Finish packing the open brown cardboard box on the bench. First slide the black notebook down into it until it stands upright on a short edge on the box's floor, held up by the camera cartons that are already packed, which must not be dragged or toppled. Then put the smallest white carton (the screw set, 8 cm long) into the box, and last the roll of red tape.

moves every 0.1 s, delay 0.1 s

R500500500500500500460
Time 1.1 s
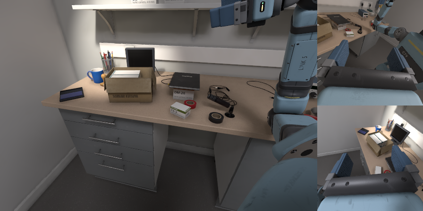C532 R537499358420521556549470582094e613580351 L417514312593508537538488408094e372589234

R501507505503501498460
R501518512507503494460
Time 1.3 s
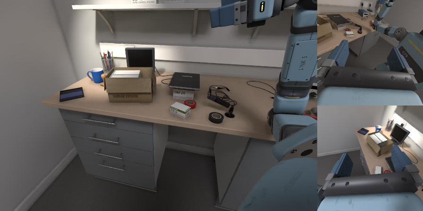C532 R537500359420521557549468581081e612581351 L417514313593508537538488408094e372589234

R502530521512505490465
R502540528516506487500
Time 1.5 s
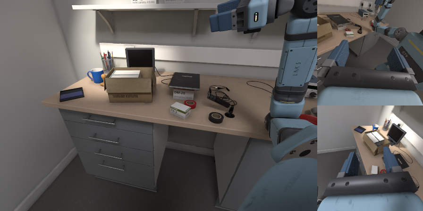C532 R538506363424521562550457576054e610588349 L417514312593508537538488408094e372589234

R503547533518507485500
R503549534520508484500
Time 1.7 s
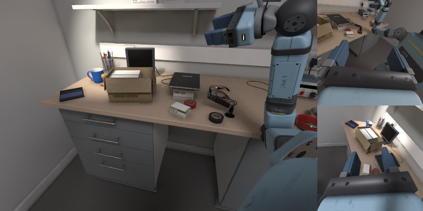C532 R538516370430521568547442566046e607600343 L417514312593508537538488408094e372589234

R504550535520508483500
R504550535519508482500
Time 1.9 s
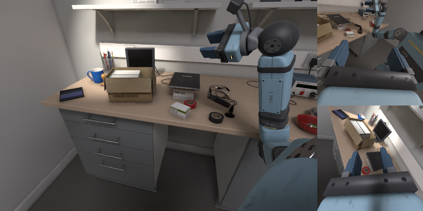C532 R539527378437518575543427554046e605611334 L417514312593508537538488408094e372589234

R503550535519508482500
R503550534519509482500
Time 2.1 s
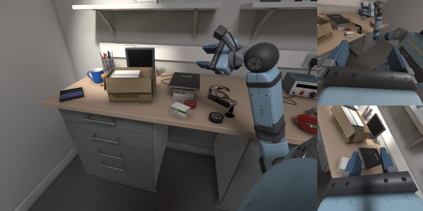C532 R540538386444515581534415540046e606620324 L417514312593508537538488408094e372589234

R504550534519509482500
R504549534518509481500
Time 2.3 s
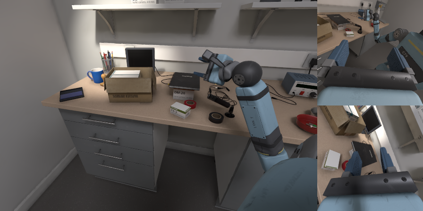C532 R541549393451511587524406525046e606626314 L417514312593508537538488408094e372589234

R502549535517509482500
R500547535515508485500
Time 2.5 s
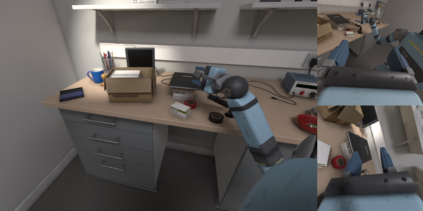C532 R542560401459506591511401511046e606630306 L417514312593508537538488408094e372589234

R497544533511506489500e480518482
R493539532506503494500e460524490
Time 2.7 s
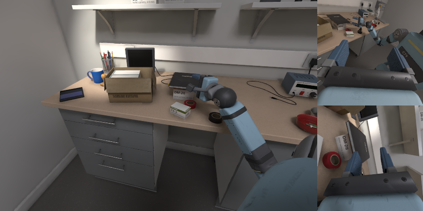C532 R542570408463501593502400502046e602633302 L417514312593508537538488408094e372589234

R490532528503501498500e454522496
R491524523e462515499
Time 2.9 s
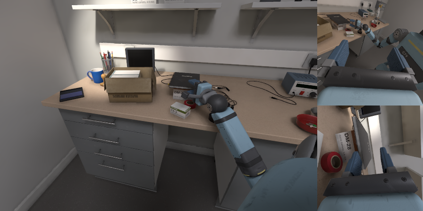C532 R540577415464500593500400500046e592639301 L417514312593508537538488408094e372589234

R494514514e476508500
R498506505499500500500
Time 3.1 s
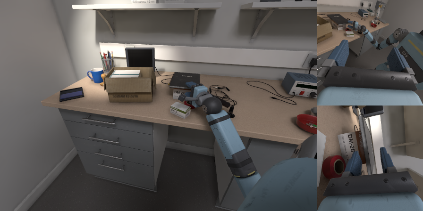C532 R538581418464499593500400499046e586641301 L417514312593508537538488408094e372589234

hold
hold
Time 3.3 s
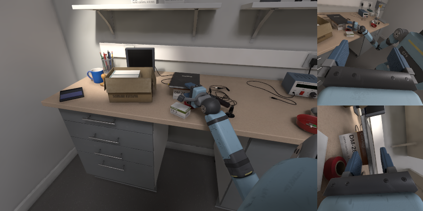C532 R538582418464500593500400500046e586641301 L417514312593508537538488408094e372589234

R499500501500500500494
R497500508
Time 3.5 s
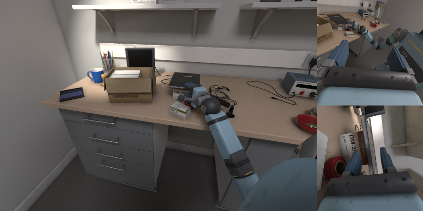C532 R538582418464500593500400500042e586641301 L417514312593508537538488408094e372589234

R494501515500500500494
R493502518
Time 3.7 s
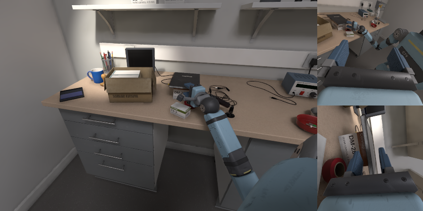C532 R537582422464500593500400500036e585640304 L417514312593508537538488408094e372589234

R492503519500500500496
R492502518
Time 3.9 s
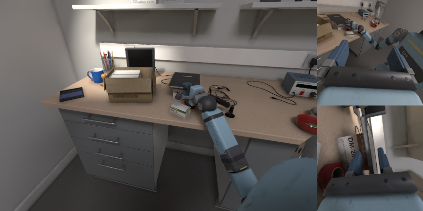C532 R535582426464500593500400500032e583639307 L417514312593508537538488408094e372589234

R494501515500500500494
R497500509
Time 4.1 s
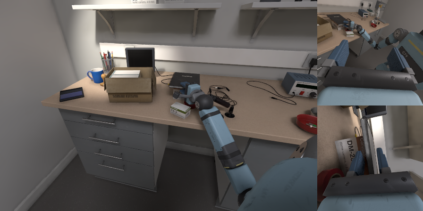C532 R534583429464500593500400500026e582639310 L417514312593508537538488408094e372589234

R499500503500500500494
hold
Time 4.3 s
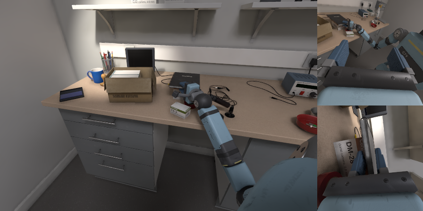C532 R534583430464500593500400500020e582638310 L417514312593508537538488408094e372589234

R500500499500500500494
hold
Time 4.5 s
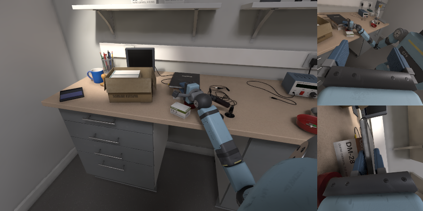C532 R534583430464500593500400500014e582638310 L417514312593508537538488408094e372589234

R500500500500500500495
hold
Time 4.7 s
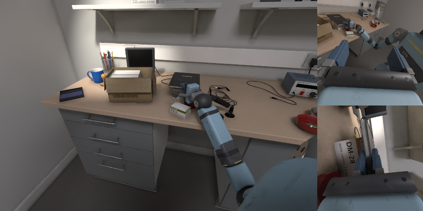C532 R534583430464500593500400500014e582638310 L417514312593508537538488408094e372589234

R500500500500500500495
hold
R500498499
R501486498
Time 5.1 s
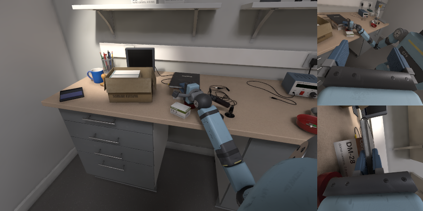C532 R534583430464500593500400500014e582638310 L417514312593508537538488408094e372589234

R500472496499500500500
R490463496497499500500
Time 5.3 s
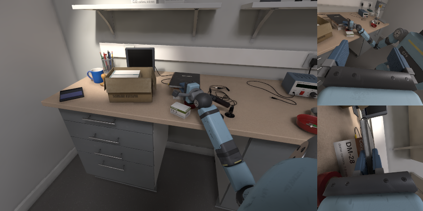C532 R534579430464501593500400501014e581637313 L417514312593508537538488408094e372589233

R478459498493498501500
R466459501488496501500
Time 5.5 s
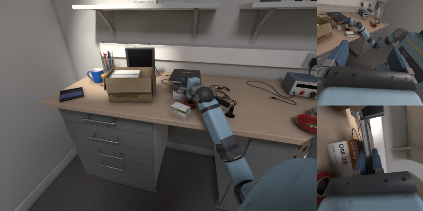C532 R530571429463505593501400506014e578634321 L417514312593508537538488408094e371589234

R457460502485495501500e466472552
R453459503484496502500e458467552
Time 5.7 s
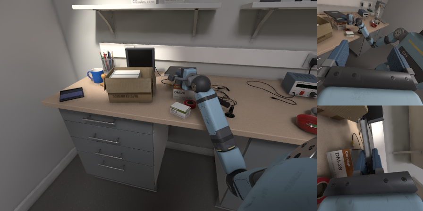C532 R522562430460516590502402518014e571628333 L417514313593508537538488408094e372589234

R453457502484496502500e461460551
R453456501484495502500e483448552
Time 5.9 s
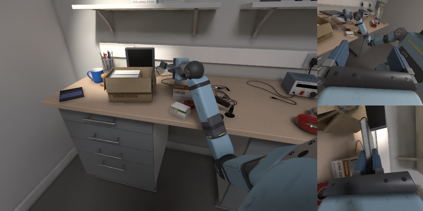C532 R512553430458527586503405531014e562619344 L417514312593508537538488408094e372589234

R454457501483495502500e501437552
R455459502483496502500e496434545
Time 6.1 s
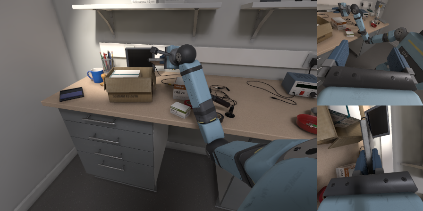C532 R501544431454538580503410544014e562605356 L417514312593508537538488408094e372589234

R453462502482497502500e482437537
R449464502481496502500e471440529
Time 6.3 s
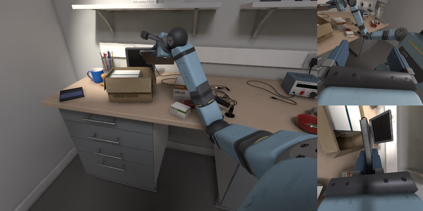C532 R491535431451548573503418557014e557591364 L417514312593508537538488408094e371589234

R447467502480496502500e464442522
R445471501479496503500e457446514
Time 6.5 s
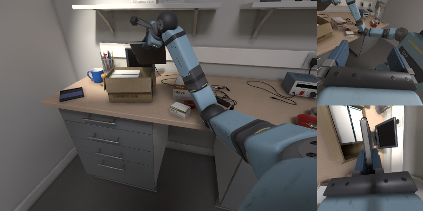C532 R480528432449559563502428569014e550578370 L417514313593508537538488408094e372589234

R444476501479496503500e456449508
R450484502482497502500e463455504
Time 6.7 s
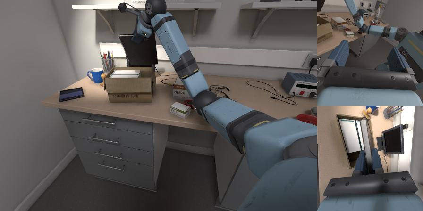C532 R468522433446567550502441581014e540566372 L417514312593508537538488408094e372589234

R460494503485498502500
R475506506489499502500
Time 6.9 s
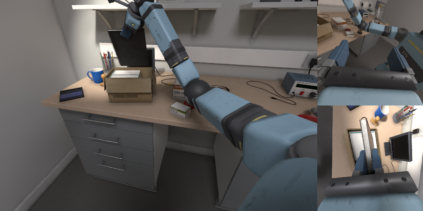C532 R458519433445573540501453588014e533559372 L417514313593508537538488408094e372589234

R486515507492499501500
R494512505
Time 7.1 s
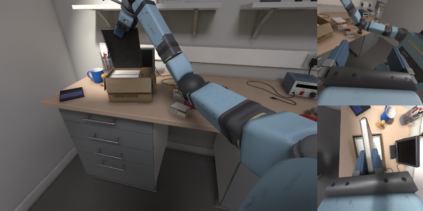C532 R454521435443575533501460592014e530558372 L417514312593508537538488408094e372589234

hold
hold
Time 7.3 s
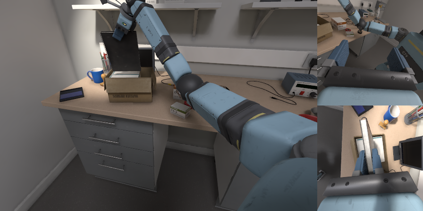C532 R453523435443576531500462593014e530558371 L417514312593508537538488408094e372589233

hold
R501500500500500500500
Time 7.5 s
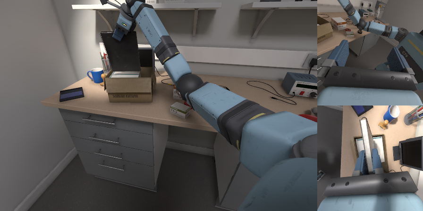C532 R452523435443576531500462592014e530558371 L417514312593508537538488408094e372589234

hold
R499501500
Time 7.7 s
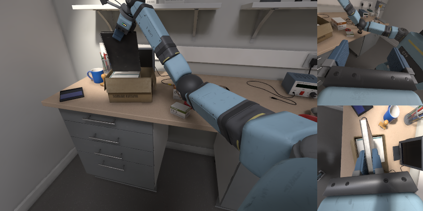C532 R453523436443576531500462593014e530558371 L417514312593508537538488408094e372589234

R498503500500500501500
R498506500
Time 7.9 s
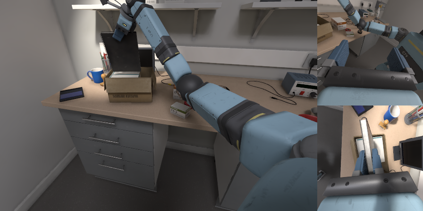C532 R452523436443576531500462593014e530559371 L417514312593508537538488408094e372589234

R498507500
R498506500
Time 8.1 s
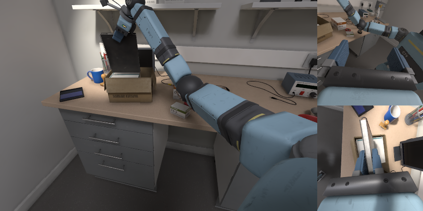C532 R452525436442576531500463593014e530560371 L417514312593508537538488408094e372589234

R497506499
R498505498
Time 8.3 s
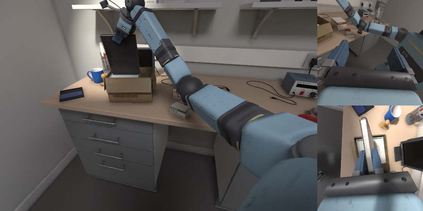C532 R451527436442576531500463593014e530561371 L417514312593508537538488408094e372589234

R499503497500499500500
R501501496499499501500
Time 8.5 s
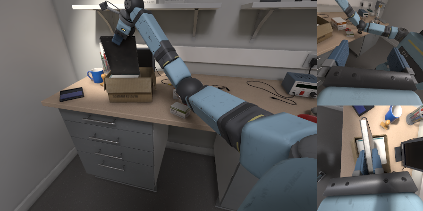C532 R451528435442576531500463593014e530562371 L417514312593508537538488408094e372589234

R501500496499500501500
R500500502496500500500
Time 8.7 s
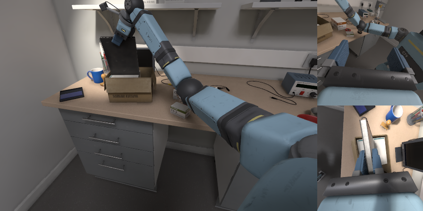C532 R451528434442575530500463593014e531563371 L417514312593508537538488408094e372589234

R499500513490500500500
R499500522485500500500
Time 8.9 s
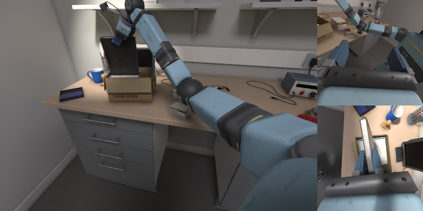C532 R451528436442577528500466594014e529559371 L417514312593508537538488408094e372589234

R499501527484500500500
R498508527485501501500
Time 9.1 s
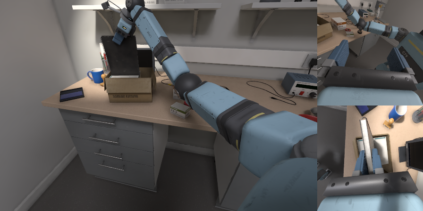C532 R451527441442579519499477597014e525551371 L417514313593508537538488408094e372589234

R498514522489501501500
R499516514494500500500
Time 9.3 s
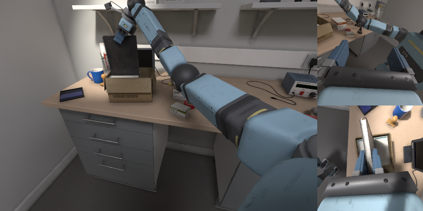C532 R451530446442581510500488599014e522545370 L417514312593508537538488408094e372589233

R500518508
R500518505500500500500
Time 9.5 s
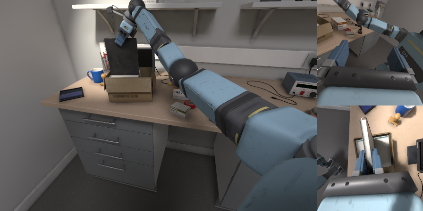C532 R450533449442581507500491600014e522544370 L417514313593508537538488408094e372589234

R501516504
R501511502
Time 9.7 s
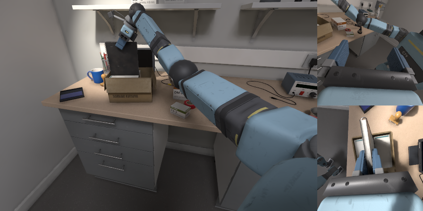C532 R450538450442581507500492600014e522546370 L417514312593508537538488408094e372589234

R500509500
R500505499
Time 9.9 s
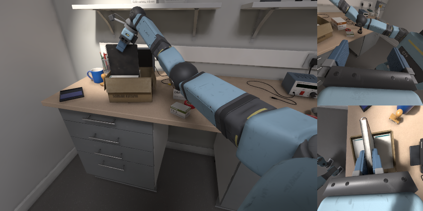C532 R450540450442581507500492600014e523548370 L417514312593508537538488408094e372589233

R500503500500500500500
hold
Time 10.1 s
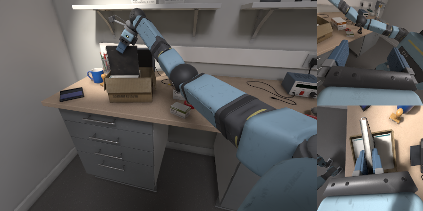C532 R450541450442581507500491600014e523549370 L417514312593508537538488408094e372589234

hold
hold
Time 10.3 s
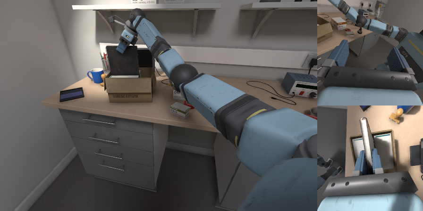C532 R450541450442581507500491600014e523548370 L417514312593508537538488408094e372589234

R500501501499500500500
R500501501498500500500
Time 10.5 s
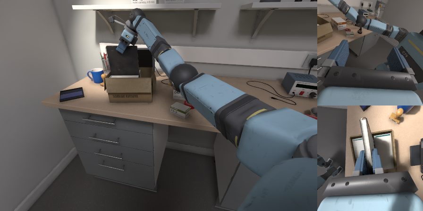C532 R450541450442581507500492600014e523548370 L417514312593508537538488408094e372589234

hold
R501501500497500500500
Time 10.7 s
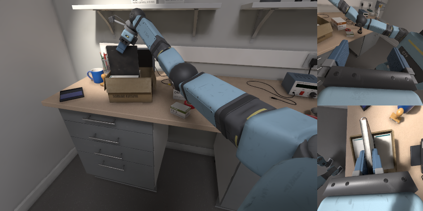C532 R450541450442581506500492600014e523547370 L417514312593508537538488408094e372589234

hold
R500501500497500500500
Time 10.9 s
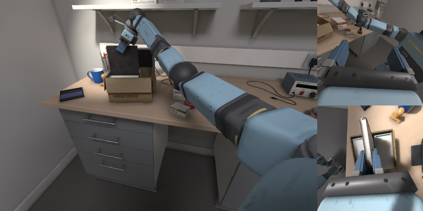C532 R451541451442581505500494600014e522547370 L417514312593508537538488408094e372589234

R499501499497500500500
R499501499496500500500
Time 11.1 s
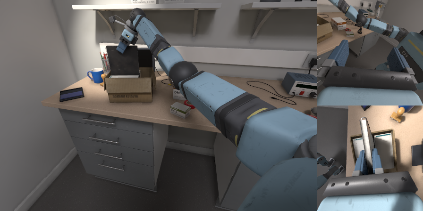C532 R451541451442581505500494600014e522546370 L417514312593508537538488408094e372589234

R500503500
R499505501496500500500
